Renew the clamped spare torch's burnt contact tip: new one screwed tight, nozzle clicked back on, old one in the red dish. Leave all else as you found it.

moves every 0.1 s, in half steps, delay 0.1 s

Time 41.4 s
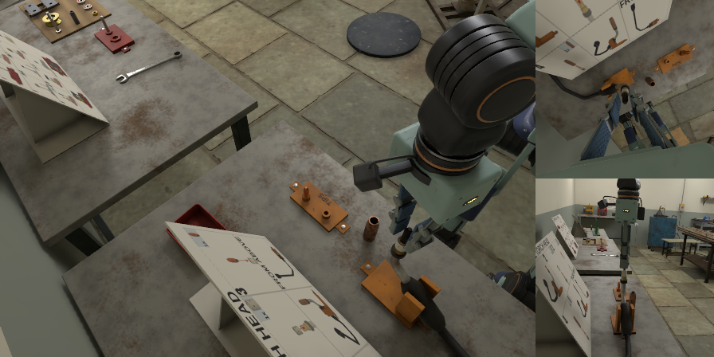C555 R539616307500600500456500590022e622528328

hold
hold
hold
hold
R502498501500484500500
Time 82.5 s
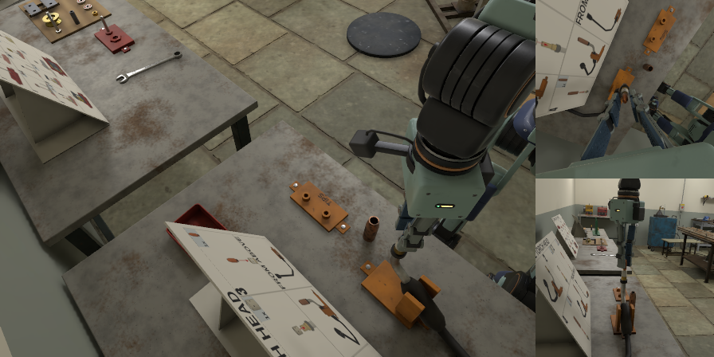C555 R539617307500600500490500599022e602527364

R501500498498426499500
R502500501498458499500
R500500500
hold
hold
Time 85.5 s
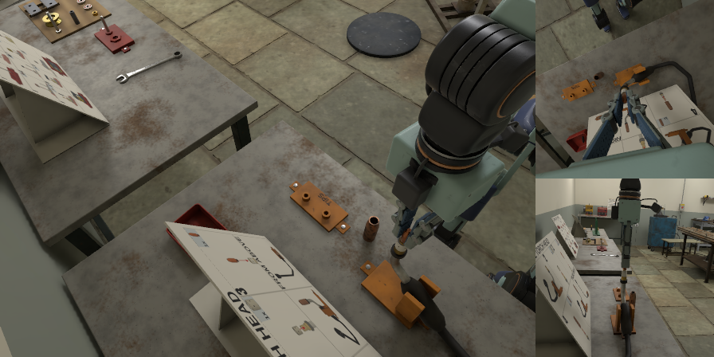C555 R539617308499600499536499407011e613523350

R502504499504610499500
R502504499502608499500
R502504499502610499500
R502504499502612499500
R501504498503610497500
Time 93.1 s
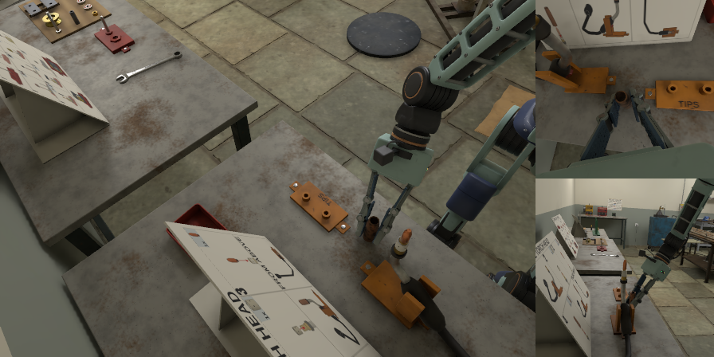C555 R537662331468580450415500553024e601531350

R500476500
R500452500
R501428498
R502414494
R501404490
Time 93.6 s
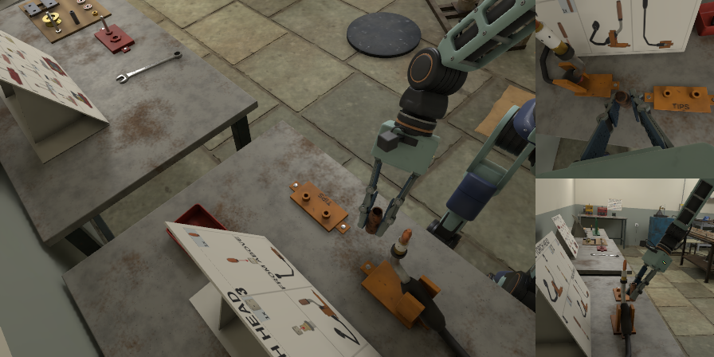C555 R537645331468580450416500554024e612523353

R502402484
R501400482
R502402480
R502402480
R502406478
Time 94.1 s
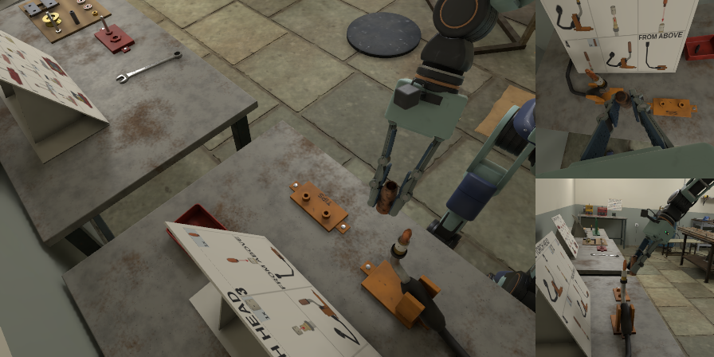C555 R537620326468580450416500554024e631514360

R502414469
R506430458
R508456442
R508480434
R506496441500500500500
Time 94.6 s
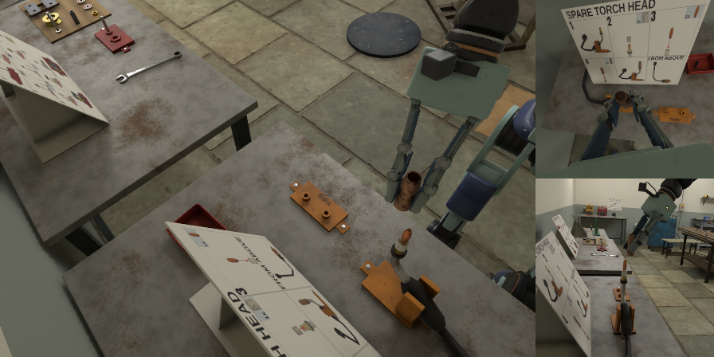C555 R539605312468580450416500554024e639511362

R506504458
R504502478
hold
R500500500
hold
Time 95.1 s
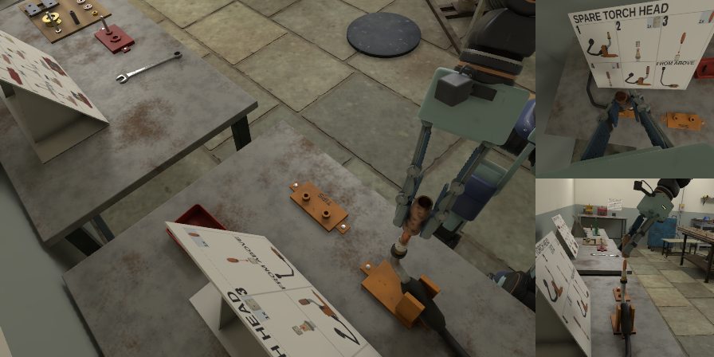C555 R540605308468580449416500554024e639511361

hold
hold
R499508502
R499520502
R499530502
R500532500
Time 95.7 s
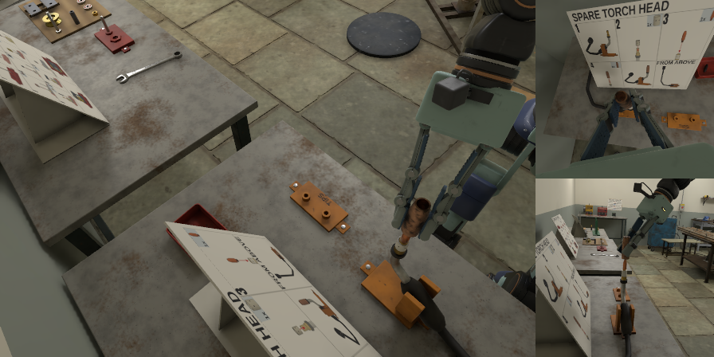C555 R539609308468580449416500554024e637512359

R500530500
R502528501
R502522501
R500518500
R500514500
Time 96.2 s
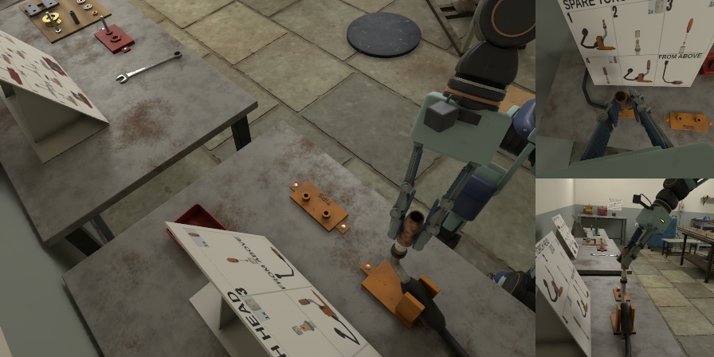C555 R539616308468580449416500554024e634513357

R499512502
hold
R500502500
hold
hold
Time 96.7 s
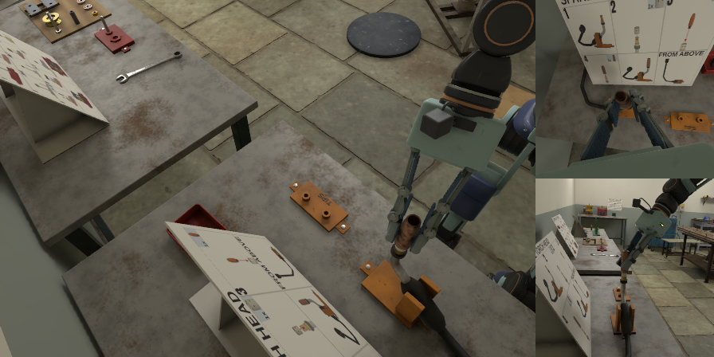C555 R539618308468580450416500554024e633513356

R502510501
R502520501
R500526500
R500526500
R500524500
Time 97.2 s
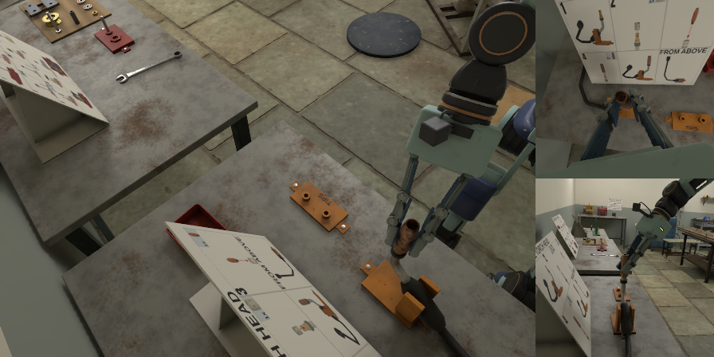C555 R539622308467580449416500554024e631514355

R502524501
R502528501
R500530500
hold
R502526501
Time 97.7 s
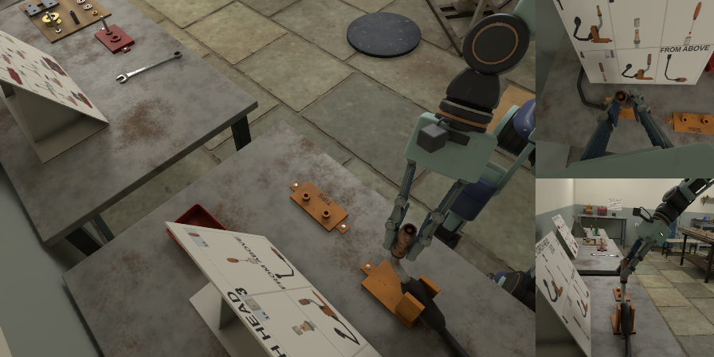C555 R539624308467579449416499554024e630515354

hold
hold
R502514501
R502506501
R502500501
R502496501
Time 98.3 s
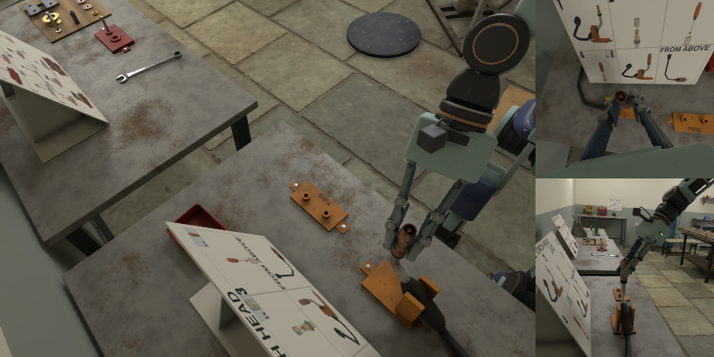C555 R539624308467580449416500554024e630515355

hold
hold
R502498501
R502500501500500500531
hold
hold
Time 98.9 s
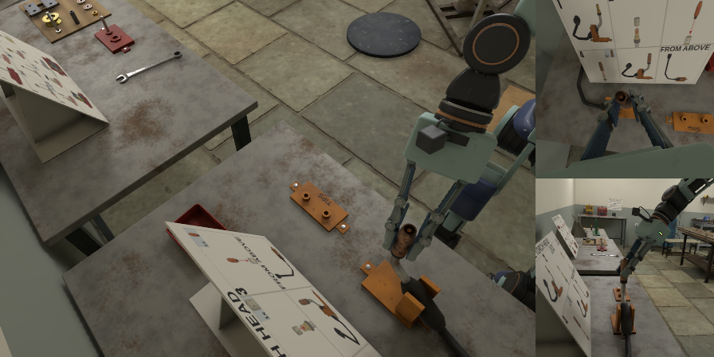C555 R540624308467580450416500554033e630515355

R500502500
hold
hold
R502498501
R506484510
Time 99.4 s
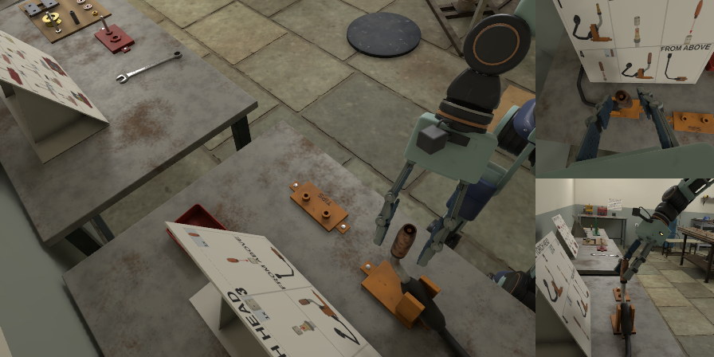C555 R540624308467580450416500554055e630515355

R513468520
R519448530
R522436533
R521428535
R523422536
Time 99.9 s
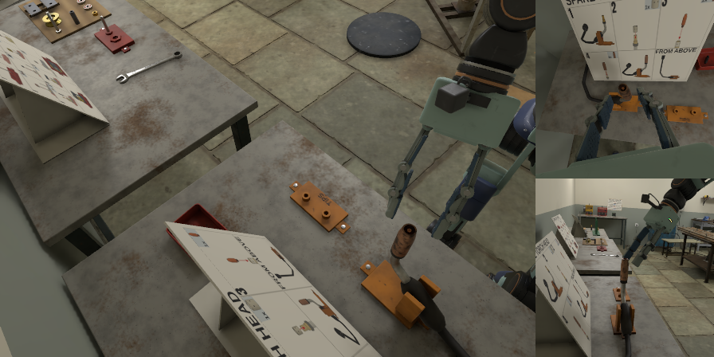C555 R545608316467580449416500554055e642511365

R520424533
R517430530
R512446522
R508462515
R505482505
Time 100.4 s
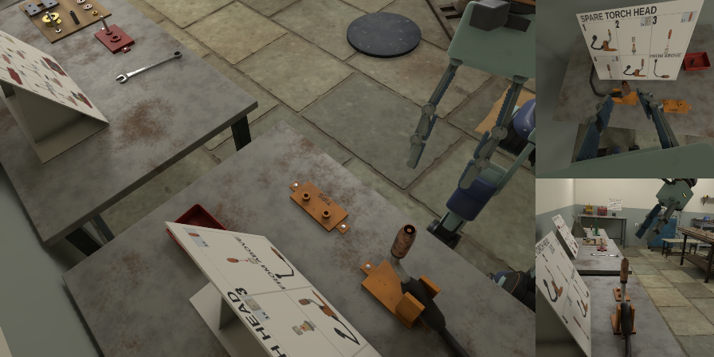C555 R549593323467580449416500554055e653509375

R501496502
R500500500
hold
hold
hold
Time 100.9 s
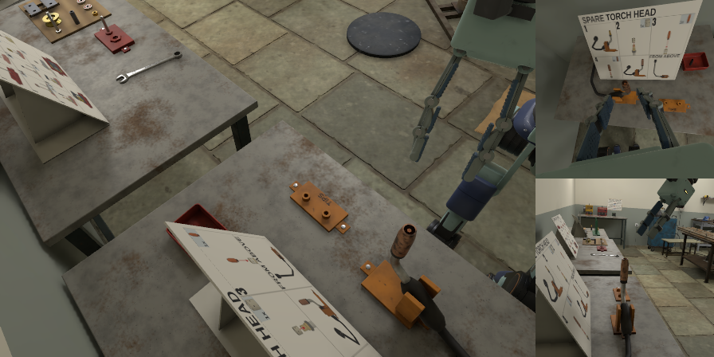C555 R549593323467580449416500554055e653509376

hold
hold
hold
hold
hold
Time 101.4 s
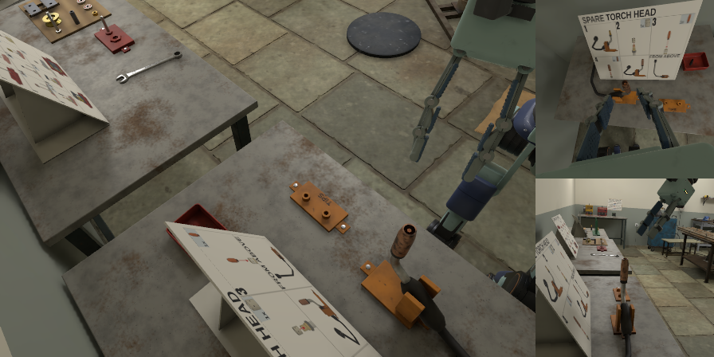C555 R549593323467580449416500554055e653509376

done
